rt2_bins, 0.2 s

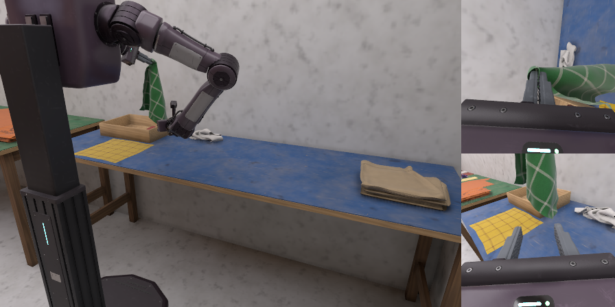R 427 -68 212, 64 75 -17, 76 -65 0, 50. L 542 79 471, 77 -42 -47, -53 -1 -85, 2. Base. Camera -724 -881 576, 86 37 -35, 39 -92 0

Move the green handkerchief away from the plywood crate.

0 128 130 128 128 127 125 140 129 127 128 124 128 133 246 128 128 128
